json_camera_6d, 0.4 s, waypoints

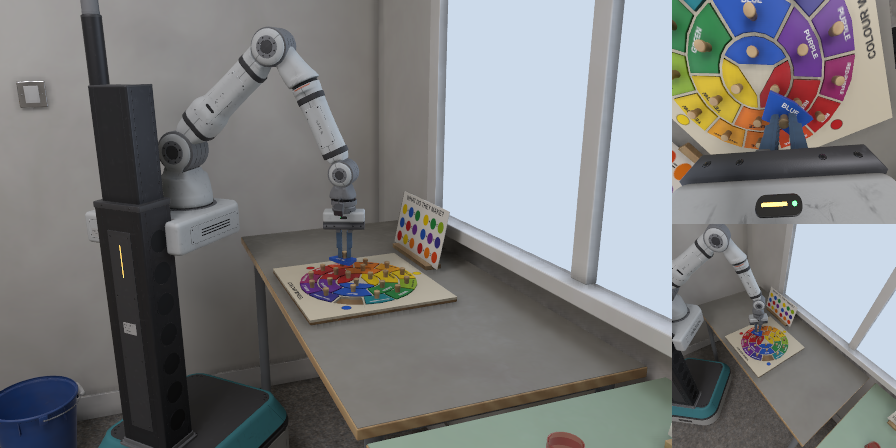R 24 80 1610, 2 96 27, -100 0 8, 13. Base. Camera 575, -2 -96 -26
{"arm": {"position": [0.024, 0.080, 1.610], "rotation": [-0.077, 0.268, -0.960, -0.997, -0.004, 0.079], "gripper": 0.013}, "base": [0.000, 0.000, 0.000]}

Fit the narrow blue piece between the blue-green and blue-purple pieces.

{"arm": {"position": [0.032, 0.124, 1.465], "rotation": [0.427, 0.237, -0.873, -0.904, 0.127, -0.408], "gripper": 0.000}, "base": [0.000, 0.000, 0.000]}
